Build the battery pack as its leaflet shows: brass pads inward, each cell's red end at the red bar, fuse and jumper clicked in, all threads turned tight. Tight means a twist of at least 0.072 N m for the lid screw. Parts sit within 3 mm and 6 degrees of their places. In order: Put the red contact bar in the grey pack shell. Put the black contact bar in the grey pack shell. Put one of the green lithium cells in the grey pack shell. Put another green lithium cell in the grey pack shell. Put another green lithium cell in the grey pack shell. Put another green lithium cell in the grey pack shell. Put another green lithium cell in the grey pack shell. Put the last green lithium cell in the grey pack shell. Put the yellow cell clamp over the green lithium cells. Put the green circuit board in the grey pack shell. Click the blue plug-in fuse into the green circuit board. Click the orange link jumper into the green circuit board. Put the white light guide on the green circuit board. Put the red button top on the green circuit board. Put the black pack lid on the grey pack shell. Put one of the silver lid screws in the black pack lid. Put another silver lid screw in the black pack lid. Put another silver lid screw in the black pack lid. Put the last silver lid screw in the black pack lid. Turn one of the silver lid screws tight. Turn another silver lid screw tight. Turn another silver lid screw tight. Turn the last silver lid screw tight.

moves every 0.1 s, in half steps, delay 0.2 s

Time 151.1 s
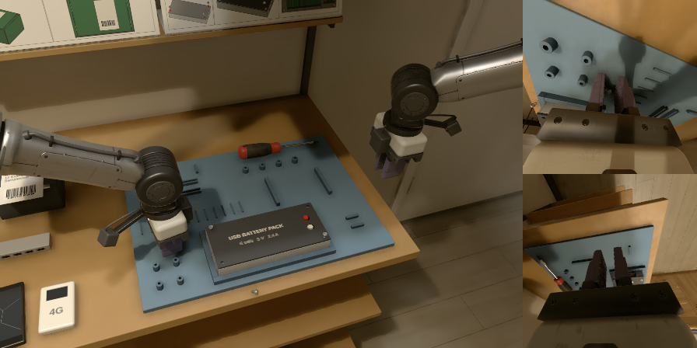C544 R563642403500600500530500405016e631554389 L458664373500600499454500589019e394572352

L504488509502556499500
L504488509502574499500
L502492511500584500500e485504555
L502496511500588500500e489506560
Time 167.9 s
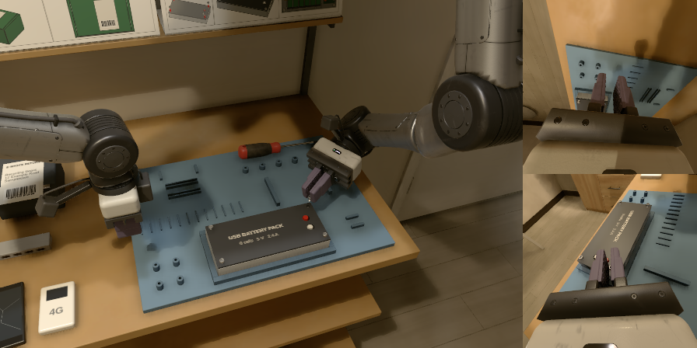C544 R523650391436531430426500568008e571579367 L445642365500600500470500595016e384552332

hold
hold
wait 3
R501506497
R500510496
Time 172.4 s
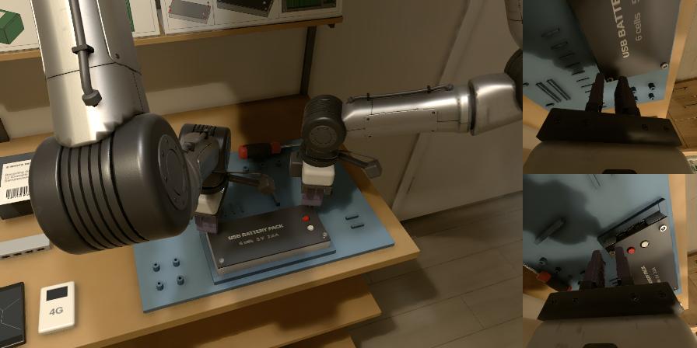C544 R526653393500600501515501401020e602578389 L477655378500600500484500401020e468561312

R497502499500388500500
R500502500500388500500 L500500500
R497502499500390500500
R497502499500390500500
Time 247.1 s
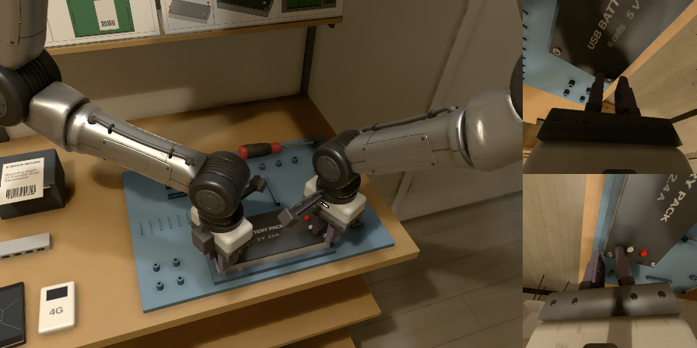C544 R531655374500600500430500571020e572550336 L484655359500600500568500426020e410584383

R500502500500430500500 L499502498500430500500
R500504500500410500500e571536551 L500502500500410500500
R500504500498402501500 L500504500500402500500
R503504501498406501500 L498504501502406499500
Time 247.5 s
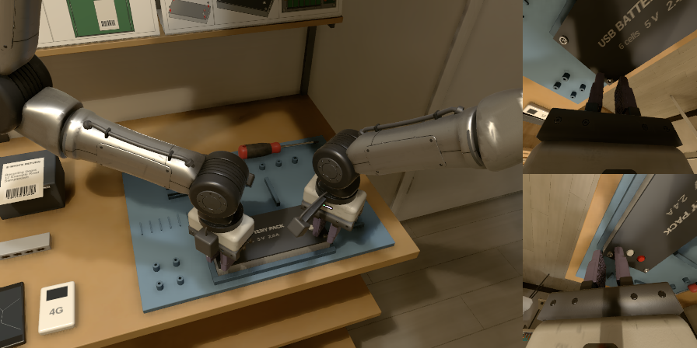C544 R531656374500600500407500538009e583555343 L484656359500600500591500459016e408583373

R500508500500440500500 L497508499502440499500
R499512498 L499510498
R498512501 L498512501
R498514501 L501514502
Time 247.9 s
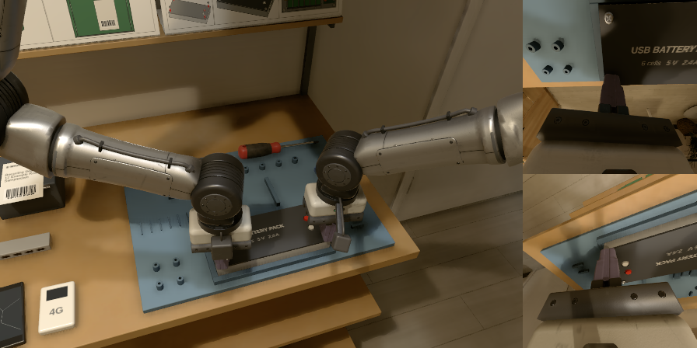C544 R531657374501600500401501483000e591561351 L483657359500600500599500514000e407582363

R498520501 L501520502
R498524501500504500500 L501524502500504500500
R498524501500518500500 L501524502500518500500
R498524501498534501500 L501524502500534500500
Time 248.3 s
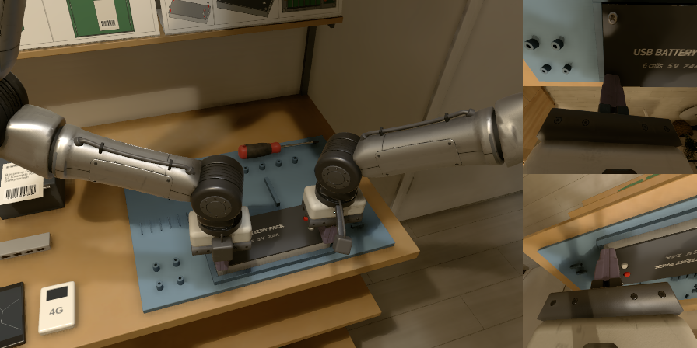C544 R531657374501600500401501484000e591560351 L483657359500600500599500513000e407581363

R499524503499552503500e468498480 L501524502500552500500
R501526502501568502500e457492471 L500524500500568500500
R501526502500574500500e446490468 L500524500500574500500
R501526502500574500500e442488469 L498524501500574500500
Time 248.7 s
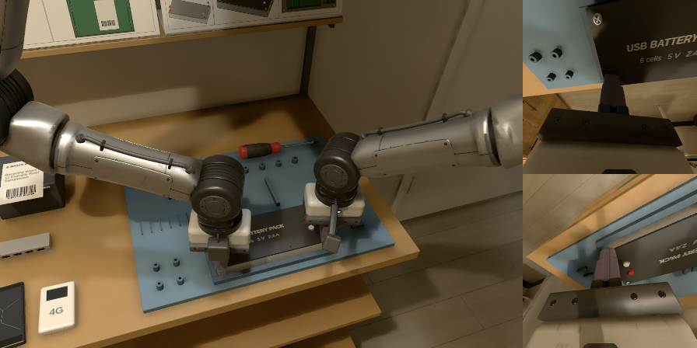C544 R531657374500600500401500512000e585557345 L484657359500600500599500484000e408583370

R501526502500574500500e439488473 L498524501500574500500
R503522501500568500500 L499522503500568500500e511506528
R503512501500544500500 L499512503500544500500e502502506
R503500501500518500520 L498500504500518500520
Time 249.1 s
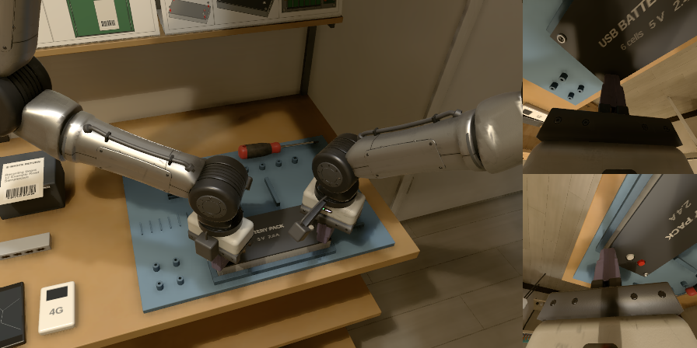C544 R531657374500600500425500566000e574552337 L484657359500600500573500432000e409584379

R503492501 L498492504
R501486502 L498486501
R500490500 L501490497
hold
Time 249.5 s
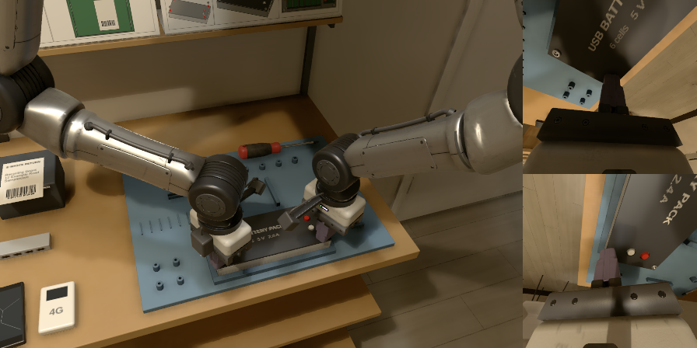C544 R531656374500600500430500571000e572550336 L483656359500600500568500427000e408584380

hold
hold
L500500500
hold
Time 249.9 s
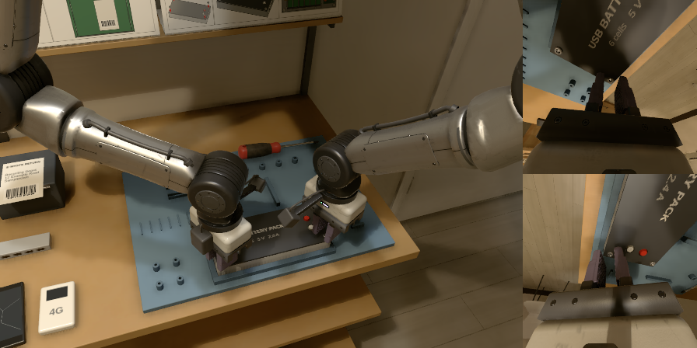C544 R531655374500600500430500571020e572550335 L484655359500600500568500426020e409584380

hold
hold
R500486500 L500486500
R501466502500498500540 L498468501500498500540
R508438509500486500500 L491444501500490500500
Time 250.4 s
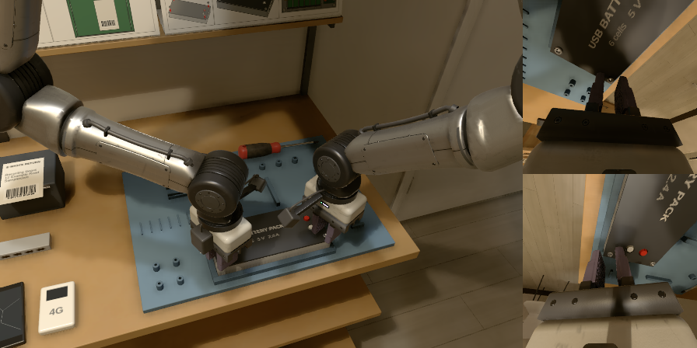C544 R531653374500600500430500571020e572549335 L484653359500600500568500426020e408584380

R517422520500470500500e573480505 L482430502500480500500
R532446532500450500500e611512543 L467448505500462500500
R544480543500432500500e615536571 L455474508500446500500
R547496551500422500500e608540585 L445488507500434500500
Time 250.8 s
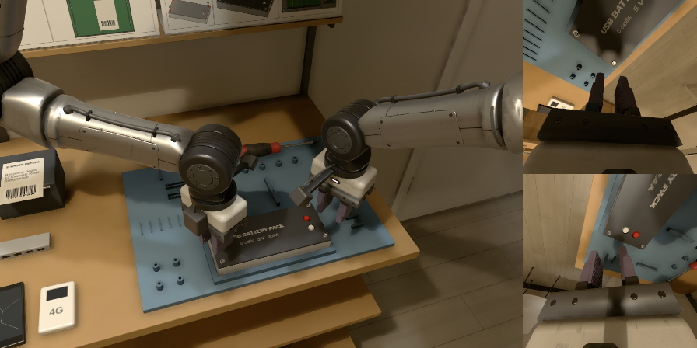C544 R535640378500600500416500554037e587546337 L479641360500600500579500439029e401580376

R551500553500416500500e605536599 L436496508501426502500
R550502548500422500500e592528598 L436500508500426500500
R542502542499436498500e572518585 L442502509502432499500
R528502529499452498500 L448502508500440500500
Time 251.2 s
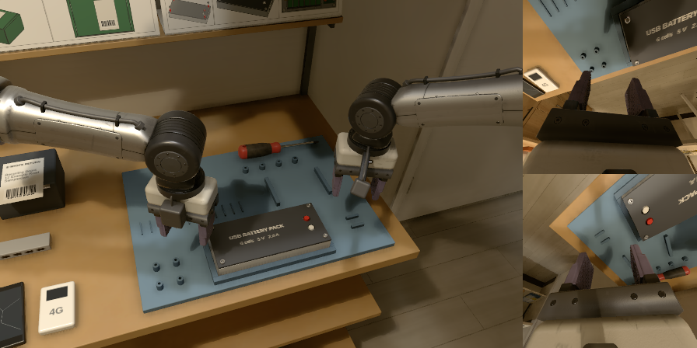C544 R547640390500600500400500490060e610553356 L465640362500600500600500494060e388570366

R519500519500470500500 L458500506500452500500
R510500512500484500500 L471500502500466500500
L482500502500478500500
L489500502500488500500
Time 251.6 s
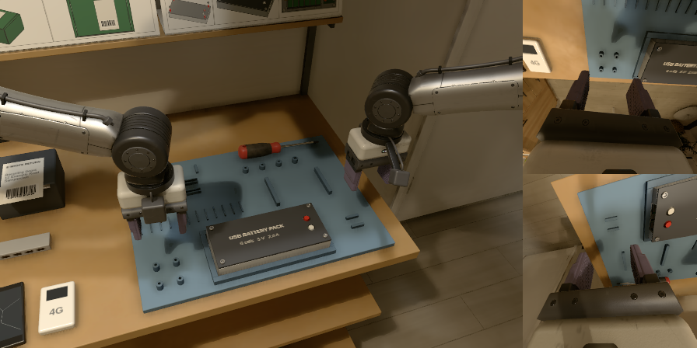C544 R551640394501600500405501470060e617555367 L457640363500600500596500527060e381562360

hold
R502500499500500500500
hold
hold
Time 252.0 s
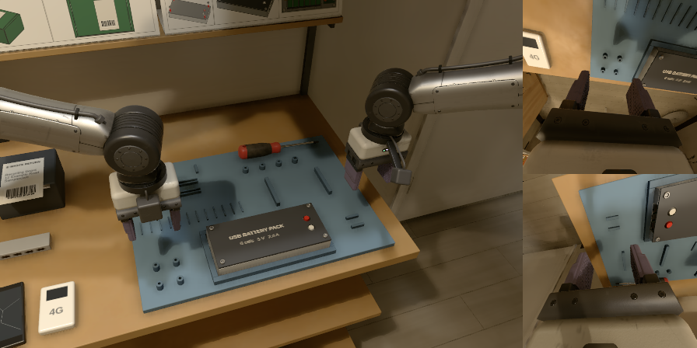C544 R551640394501600500405501470060e618555367 L456640363500600500595500530060e380561359

hold
hold
hold
hold
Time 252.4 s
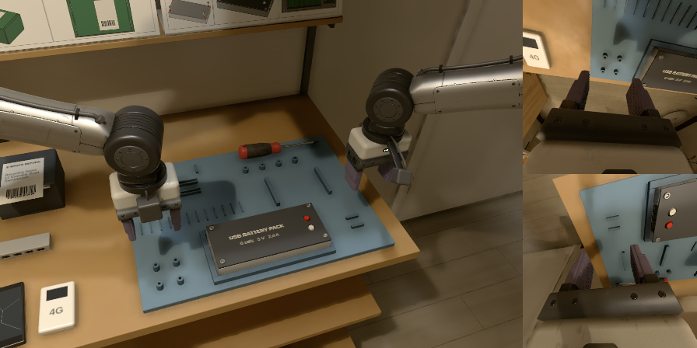C544 R551640394501600500405501470060e618555367 L456640363500600500595500530060e380561359

hold
hold
hold
hold
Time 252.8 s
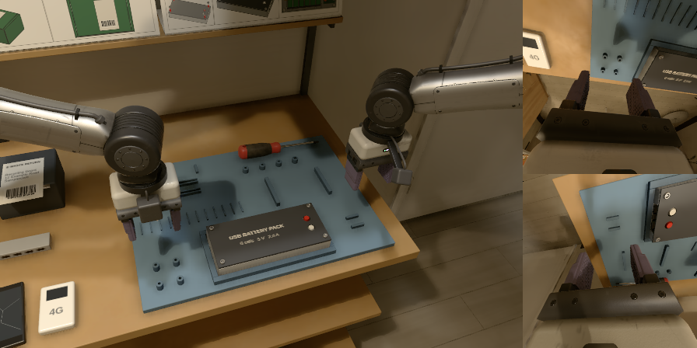C544 R551640394501600500405501470060e618555367 L456640363500600500595500530060e380561359

done
